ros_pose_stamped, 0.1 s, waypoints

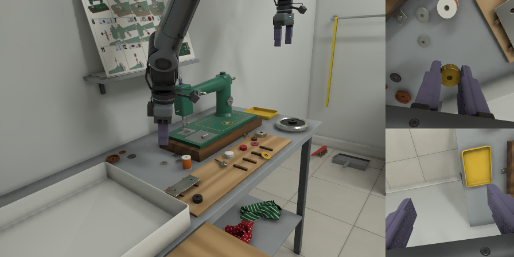R 159 -365 331, 0 0 -100, 0 100 0, 94. L 171 377 126, 17 0 -99, -69 72 -11, 24. Base. Camera -430 854 449, 66 -66 -36, -73 -68 -7
right_pose: {position: {x: 0.1586, y: -0.3651, z: 0.3308}, orientation: {x: 0.001, y: -1.000, z: -0.001, w: 0.001}}
right_gripper: {position: 0.0940}
left_pose: {position: {x: 0.1715, y: 0.3767, z: 0.1256}, orientation: {x: -0.376, y: 0.923, z: -0.030, w: 0.079}}
left_gripper: {position: 0.0244}
base: {forward: 0.0000, left: 0.0000, turn_left: 0.000}

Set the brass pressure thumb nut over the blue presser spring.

right_pose: {position: {x: 0.1586, y: -0.3651, z: 0.3309}, orientation: {x: 0.001, y: -1.000, z: 0.000, w: 0.006}}
left_pose: {position: {x: 0.2237, y: 0.2937, z: 0.2225}, orientation: {x: -0.524, y: 0.835, z: -0.089, w: 0.141}}
left_gripper: {position: 0.0190}
base: {forward: 0.0005, left: -0.0007, turn_left: 0.000}
